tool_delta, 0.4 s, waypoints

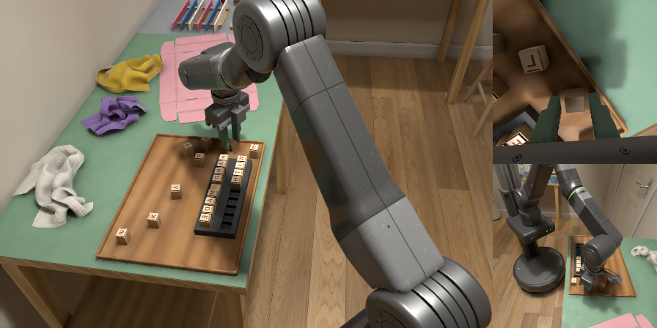R -77 717 845, 0 100 0, 65 0 76, 32. Base. Camera 1552, -4 69 72, 100 5 0

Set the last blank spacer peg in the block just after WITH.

R499500505500501500468
